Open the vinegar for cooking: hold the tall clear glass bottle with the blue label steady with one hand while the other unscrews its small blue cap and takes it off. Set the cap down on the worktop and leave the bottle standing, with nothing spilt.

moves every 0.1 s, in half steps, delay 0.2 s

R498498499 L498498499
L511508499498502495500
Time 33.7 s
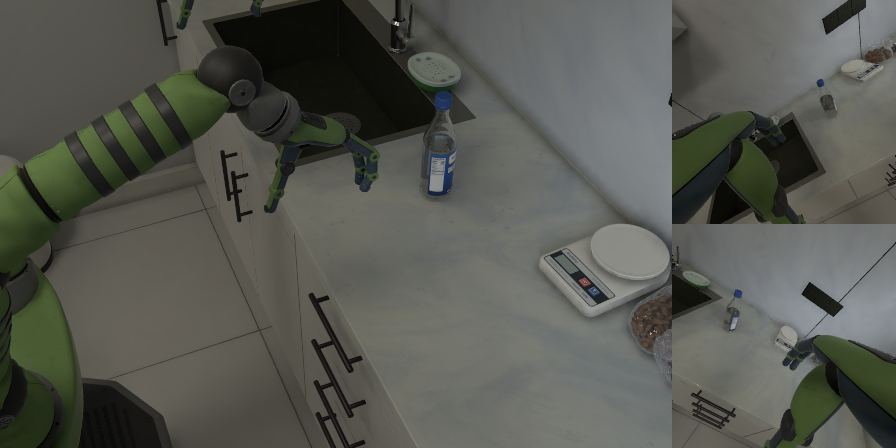C543 R490689465500600500592500539118t515472641i523610644m506610644e390669412 L444682578500600500408500461118t515527641i523390644m506390644e334668570

L530524500494504487500
L554546502486506478500
L573560502480508472500
L584570501477508469500
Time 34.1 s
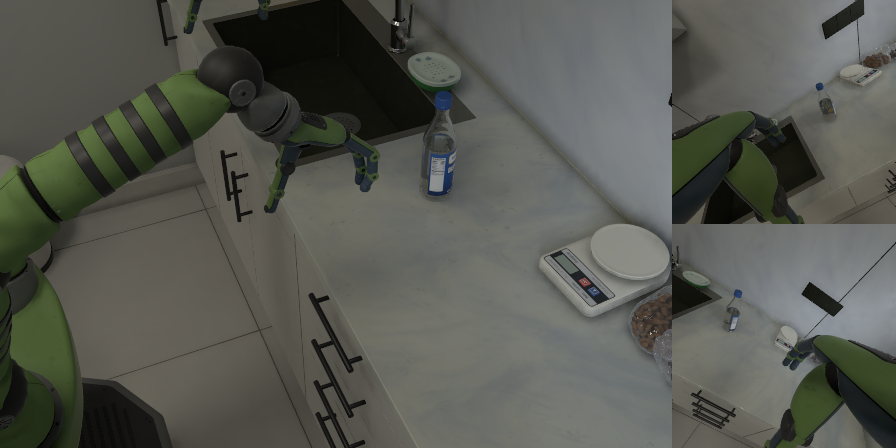C543 R490689465500600500592500539118t515472641i523610644m506610644e390669412 L452688578509599494407506464118t515528641i523390644m506390644e333668571

L587572500474504466500
L586572502472502465500
L584570501471500467500
L582568503471498469500
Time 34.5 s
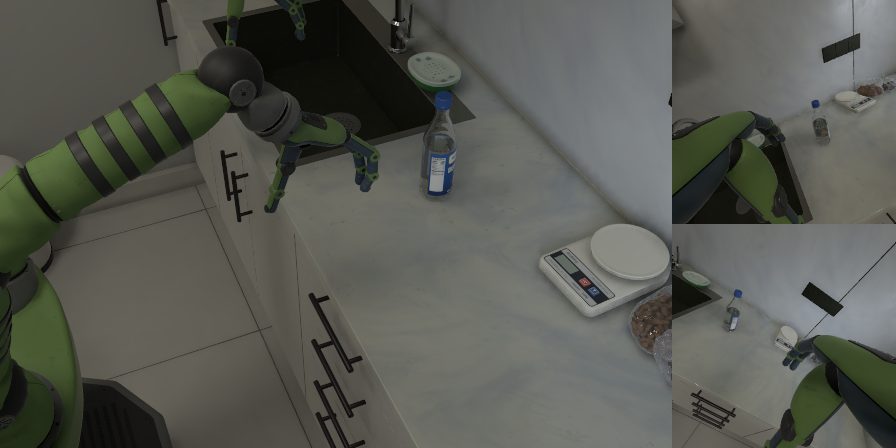C543 R490689465500600500592500539118t515472641i523610644m506610644e390669412 L470701577529593478409520465118t515528641i523390644m506390644e335670575

L578566501468496470500
L573564502466494469500
L571562501465492471500
L567560502467492472500
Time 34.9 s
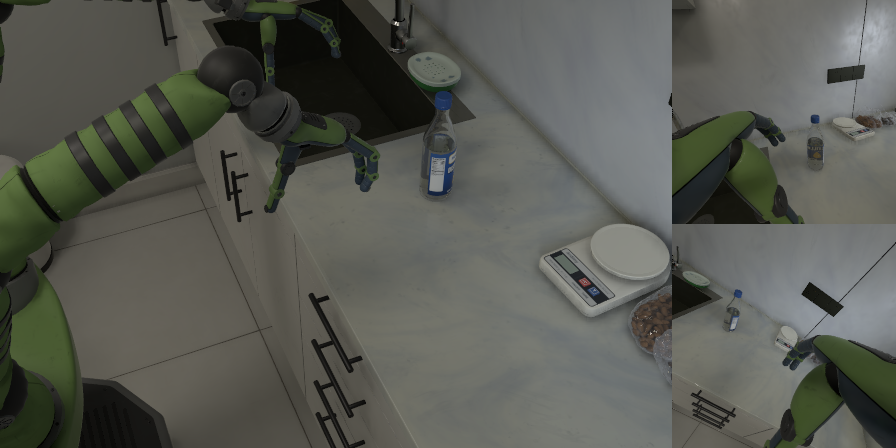C543 R490689465500600500592500539118t515472641i523610644m506610644e390669412 L484712577544582463414528458118t515528641i523390644m506390644e341674580

L565558501467492474500m500501500
L561556502466490476500t500496502i500505500m500505500
L557554501464488477500
L554552497463488479500i500505500m500505500
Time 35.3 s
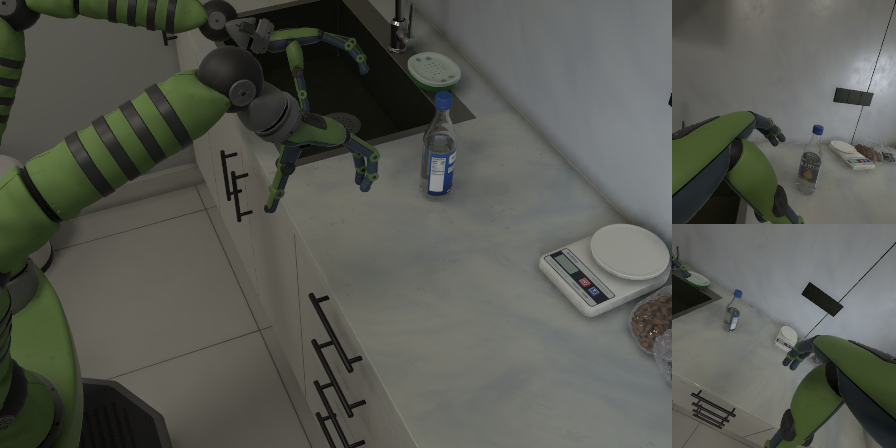C543 R490689465500600500592500539118t515472641i523610644m506610644e389669412 L499724577561561449423532445118t515525642i523392644m506393644e350683591

L552552497463488479500t500496501i500501500m500501500
L550550496462488481500t500489503i500506501m500503500
L547550497464486481500t500497500i500503500m500503500
L546550495463484483500t500493502i500505501
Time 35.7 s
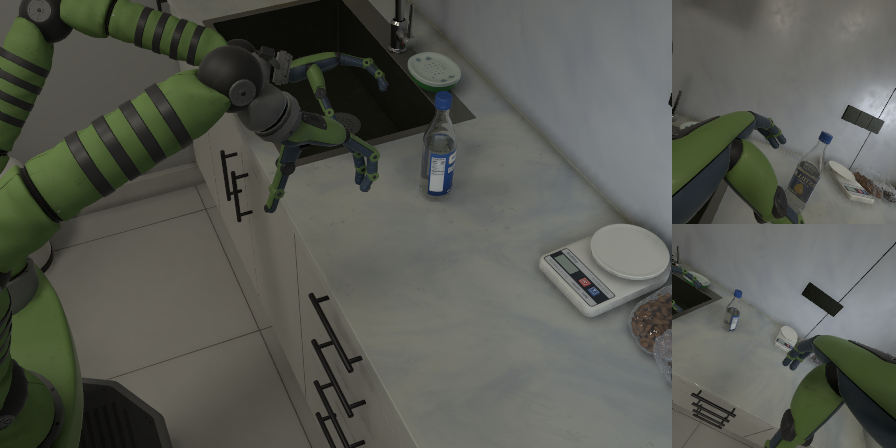C543 R490689465500600500592500539118t515472641i523610644m506610644e389669412 L509732576571541443430528434109t515520643i523396644m506395644e359698604

L543552492463484485500t500485502i499511500m500507500
L542554489463484485500t500503499i500499500m500501500e557584518
L540554488465482486500m500499500e556582509
L534550486466482488500e552576501
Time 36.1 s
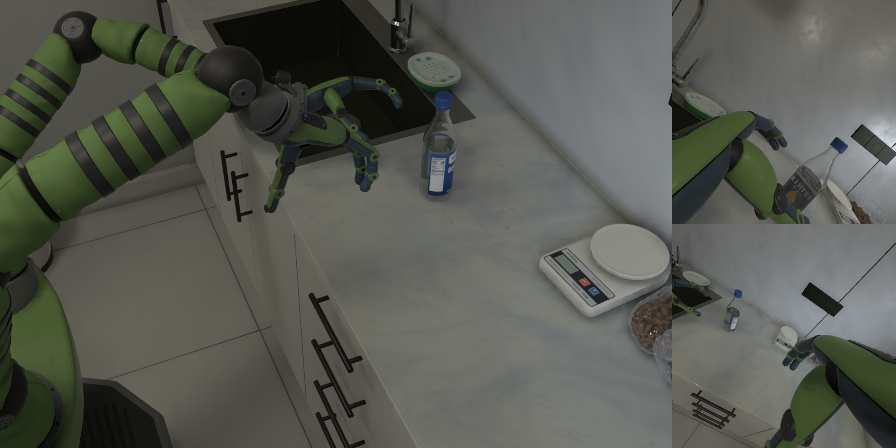C543 R490689465500600500592500539118t515472641i523610644m506610644e389669412 L518741575580520444440517421090t515508646i522405645m506401644e369715611

L528546486469482491500e547570497
L522538486475486493500
L515530488482488496500
L509520492489492496500
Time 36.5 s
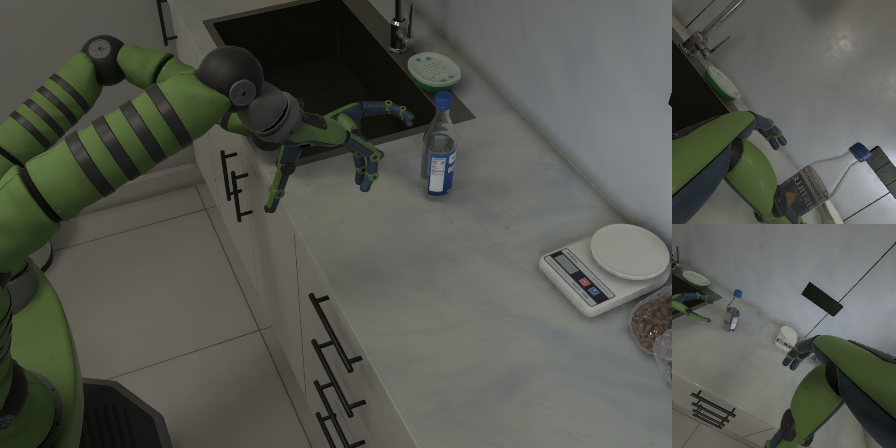C543 R490689465500600500592500539118t515472641i523610644m506610644e389669412 L525749573587503451451503413106t515520643i523398644m506398644e378727611

L503508497
L500502500498498499500
hold
hold
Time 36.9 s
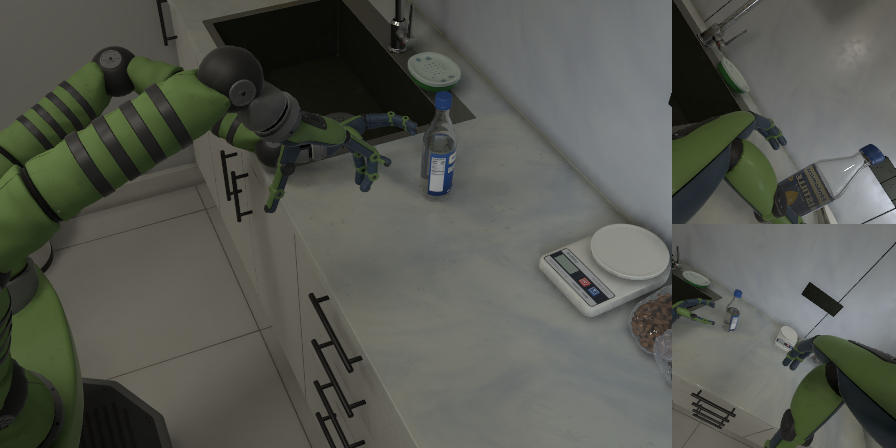C543 R490689465500600500592500539118t515472641i523610644m506610644e389668412 L526751573589500454454500411106t515520643i523398644m506398644e380731610

R495498502500506500500t500503501i500497500m500497500 L513496487
R492498504500514500500t500508502i500491500m500491500 L532494475
R490498505500526500500t500510502i500488500m500488500 L556492460
R490500505500534500500t500510503i500488500m500488500 L573494453
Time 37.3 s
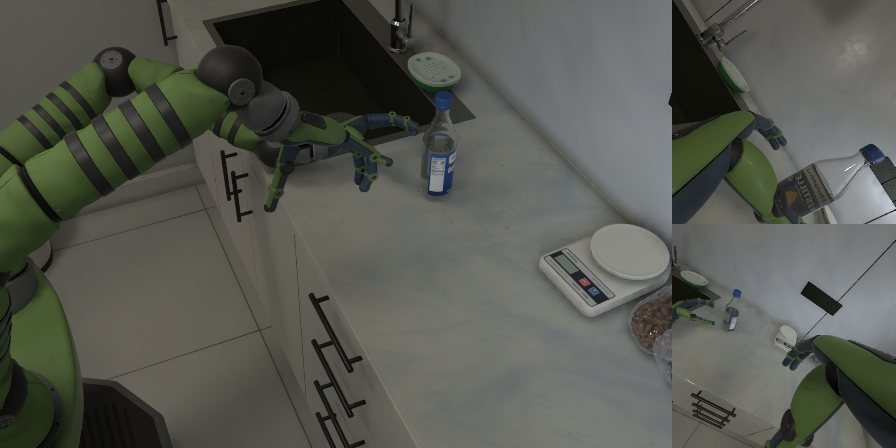C543 R490689465500600500594500535116t515476642i523607644m506607644e389668412 L529751571589500454454500411106t515520643i523398644m506398644e383731608

R487500506501536498500t500510501i500488500m500488500 L582492446
R487500506500536500500t500510500i500488500m500488500 L582496446
R485498507500538500500i500488500m500488500 L569496452
R487500508498538499500t500505500i500488500m500488500 L556498460t500497502i500501500m500503500
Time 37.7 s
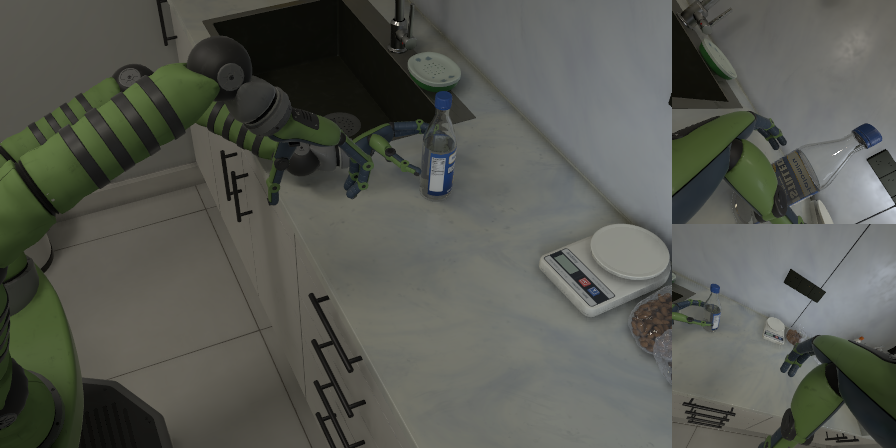C543 R488690466500600501599500513086t515489644i523590644m506591644e388668412 L544750562588500453453500412106t515520643i523398644m506398644e395736595

R486498510498538499500t500505501i500488500m500488500 L542498470t500490500i500504499m500505500
R487498508498536499500t500507499i500488500m500488500 L533498478m500505500
R487498508500536500500t500508499i500495500m500495500 L522496484t500497501i500504500m500505500
R487500508500536500500t500506500i500496500m500495500 L514496490i500506500m500505500
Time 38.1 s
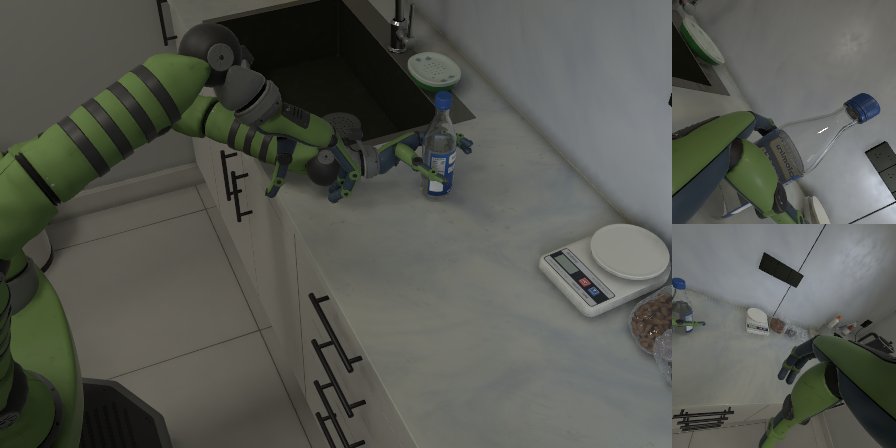C543 R486690468500600500599500488066t515494645i523575644m506576644e389668415 L554750555589500454454500411094t515511644i523402643m506403644e402740584

R486500510500538500500t500509501 L506496496t500499499m500505500
R487500508500538500500t500512501 Lt500496498i500505500m500505500
R487498508500538500500t500503501i500497500m500498500 Li500505500m500505500
R487500508498536499500t500512502i499490498m500495499 Li500505500m500505500
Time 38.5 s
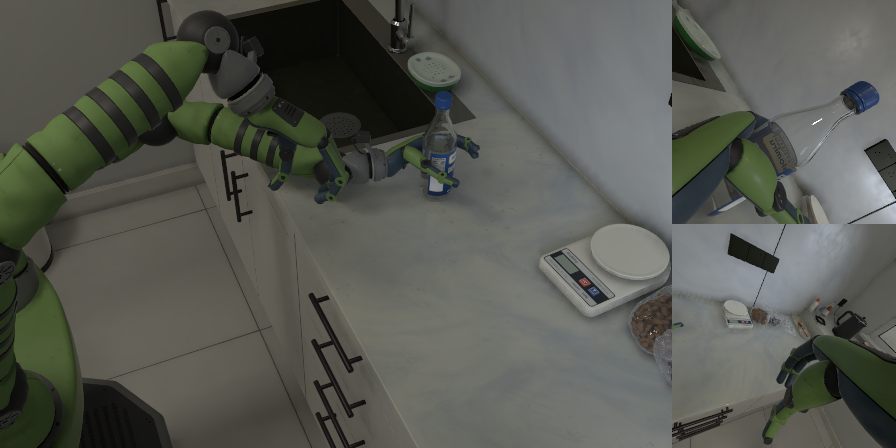C543 R483690469500600501592500461049t515508646i523571644m506571644e391668418 L556750554589500454454500411086t515510644i523408644m506409644e404741581

R487498508497536501500t500501500i500499500m500500499 Li500505500m500505500
R487500508499538502500t500511501i500496499m500498499 Lt500500501i500501500m500505500
R489500509500538500500t500498499i501506501m500503501 Lt500499503i500501501m500505500
R487500508500538500500m500502501 L499498502m500505500
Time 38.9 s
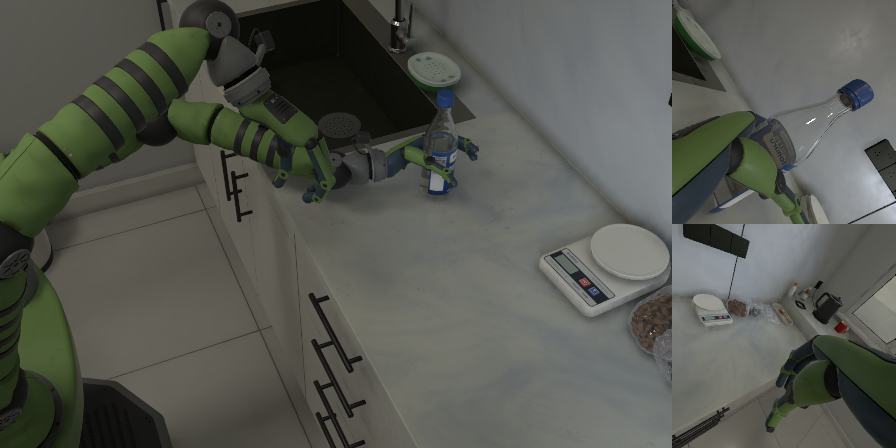C543 R481690471500600501579501439039t515514647i523566643m506569643e394668423 L556750554589500454454500411086t515514644i523411643m506416644e404741580

R487500508500536500500 Lm500505500
R487500508499536502500 Lm500505500
R487500508497538501500 Lm500505500
R487498508498536499500 Lm500505500
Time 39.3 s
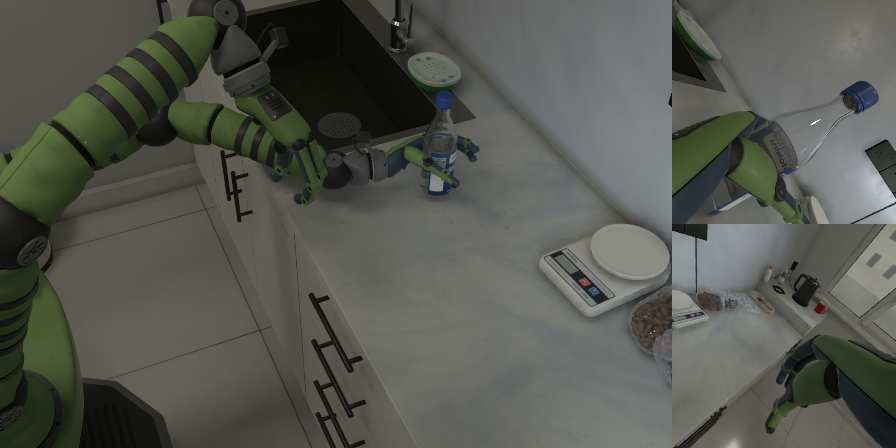C543 R479690472500600501562501422045t515511646i523571644m506571644e397669429 L556750554589500454454500411083t515514645i523411644m506422644e404741580

R489498507500534500500 Lm500505500
R490502505499530502500e505504540 Lm500505500
R492502506499528502500e491498552 L497498501m500505500
R489500507500526500500e479496562 Lm500505500
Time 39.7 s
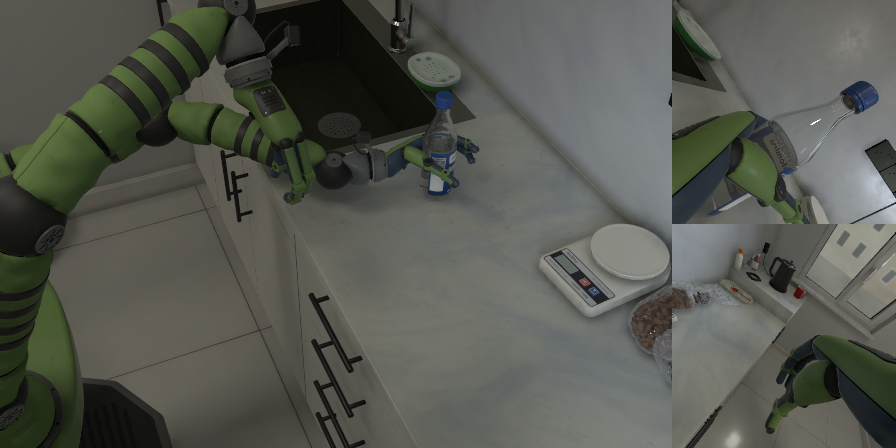C543 R478691474499600500543501410045t515511646i523571644m506571644e400670435 L556750554589500454454500411080t515514645i523411644m506428644e404741580

R489498507500526500500e477498568 Lm500505500
R490498505500528500500e476502574 Lm500505500
R490498505498528499500e479504579 Lm500505500
R488498504498528499500e479510586 Lm500505500
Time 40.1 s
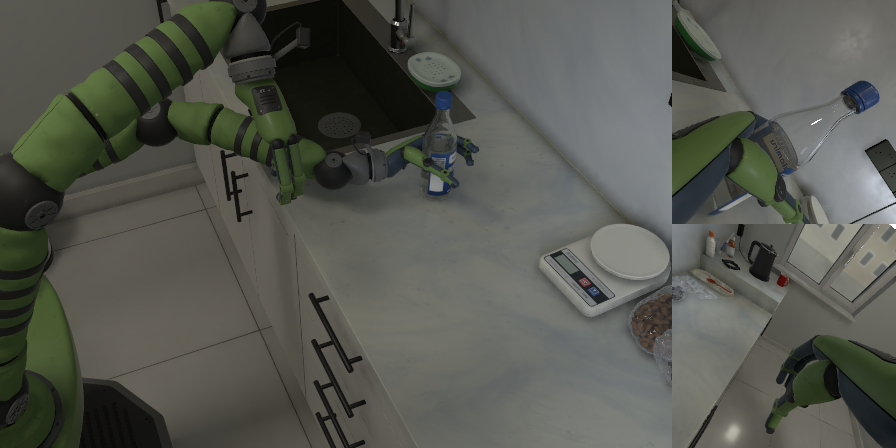C543 R476691475499600501529501404045t515511646i523571644m506571644e395669447 L556750554589500454454500411077t515514645i523411644m506433644e404741581

R490498503498526499500e482516589 Lm500505500
R490498503500524500500e487524593 Lt500490503i500506499m500502499
R493498502500520500500e493528587 Lt500475505i499515498m500504497
R493498502500516500500e497528575 Lt501462505i499522497m500508496
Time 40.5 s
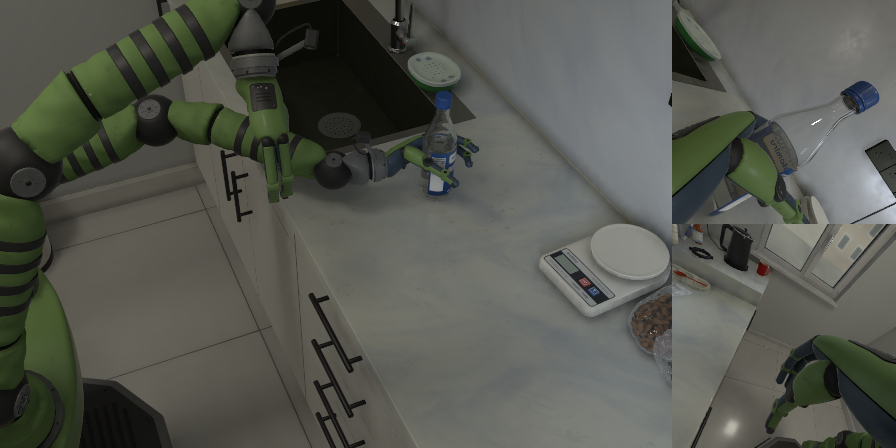C543 R475691476500600501512501401045t515511646i523571644m506571644e391672463 L556750554589500454454500411072t515513646i523412644m506439644e404741581

R494496498e500522551 Lm500509496
Re502512524 Lt500476501m500509497
Lt499479501
hold
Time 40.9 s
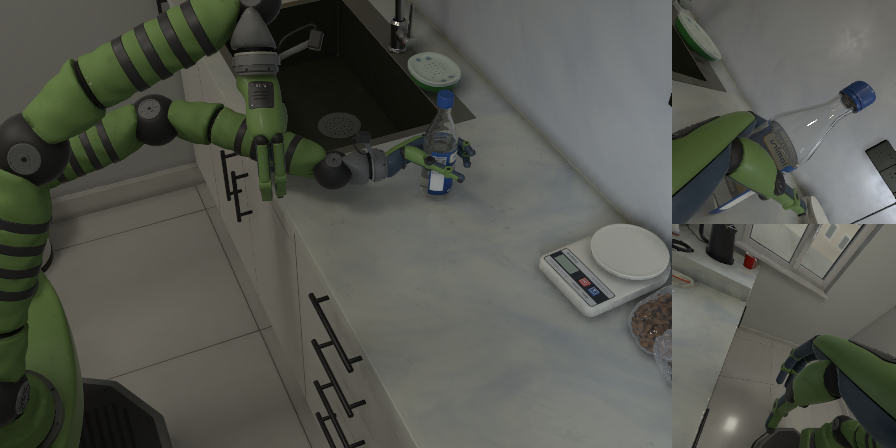C543 R474691476500600501505501400045t515511646i523571644m506571644e390675473 L556750554589500454454500411050t516497649i522423642m506441641e404741581

Li499510500m500507499
hold
hold
R496498499 Lt498480501i500511499m500508498
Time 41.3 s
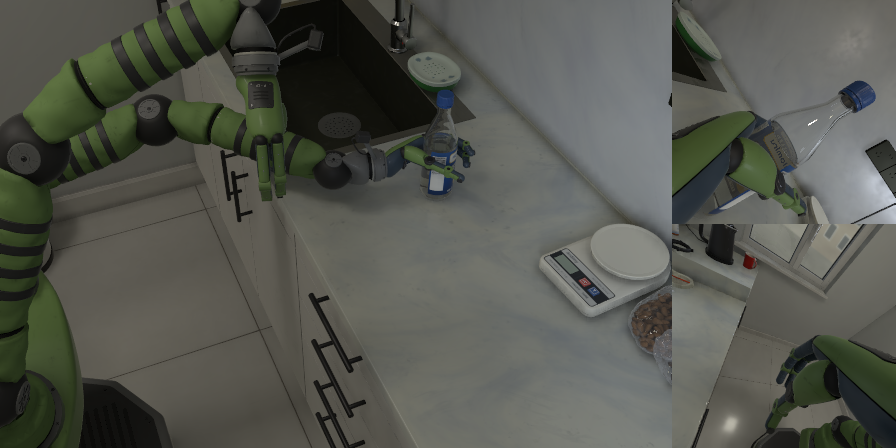C543 R474691476500600501505501400045t515511646i523571644m506571644e390675473 L556750554589500454454500411049t516496649i522423642m506441641e404741581

hold
hold
hold
L494480500
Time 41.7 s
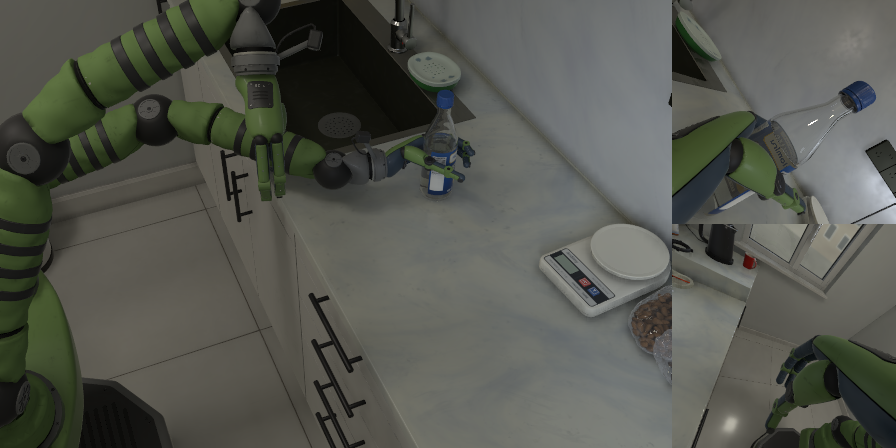C543 R474691476500600501505501400045t515511646i523571644m506571644e390675473 L556750554589500454454500411047t515495649i522424642m506441641e404741580

L485460499
L468434500501506498500
L447422494502510501500t500483501m500505500
L419434495502516501500
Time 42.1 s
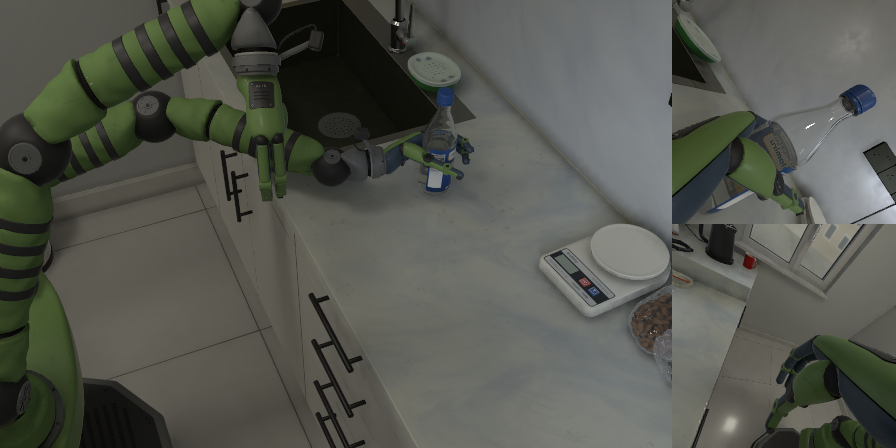C543 R474691476499600501505501400045t515511646i523571644m506571644e390675473 L554745554588499453453499412048t514495649i522424642m506441641e402737583

L395456491502520501500m500507499e428444587
L382480493502520501500e419458593
L379490490501522503500e417466588
L377494487503522503500t501483501i500508500
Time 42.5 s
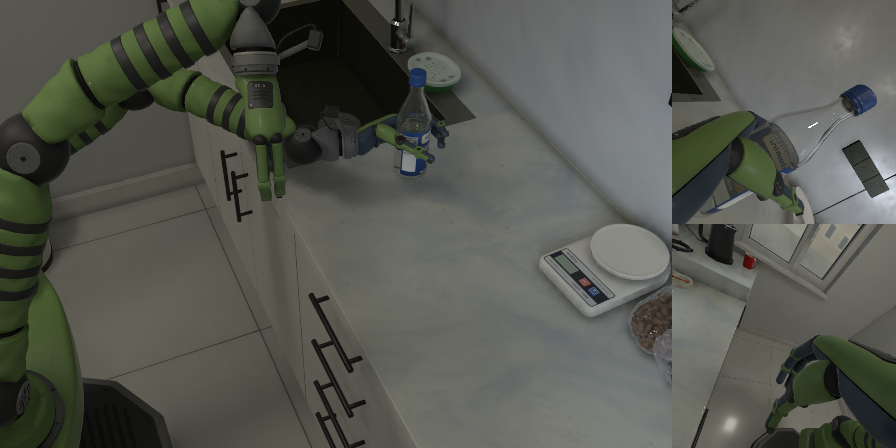C543 R474691476499600501505501400045t515511646i523571644m506571644e390675473 L536737552583499444444500417048t513495649i522425642m506440642e389726598

L377494487504522501500
L377496487504522501500
L377496487502524501500
L377496487502524501500t502483501
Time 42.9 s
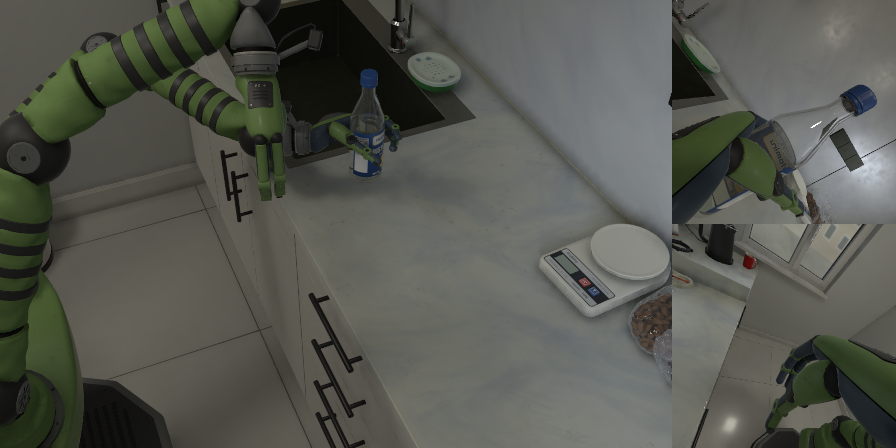C543 R474691476499600500505501400045t515511646i523571644m506571644e390675473 L513737550575499434434500425049t513496649i523424642m506440642e373721612

R496500499 L377498487502522501500
R490510503 L377500487502522501500
R483522507 L379504488502522501500t502480502i499508500m500506499
R471538516 L379510488502524501500
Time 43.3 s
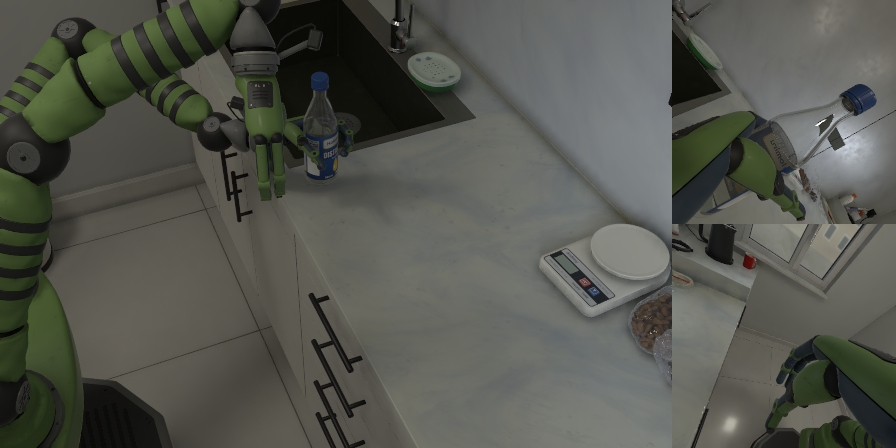C543 R473692477499600500505500400045t515511646i523571644m506571644e389675473 L486737546565499424424500435054t514500648i523424642m506440642e356719622

R463550521 L379516488502524501500
R449570531 L382524487502522501500
R438584540 L386532488504522501500
R431592548 L390542488504522501500
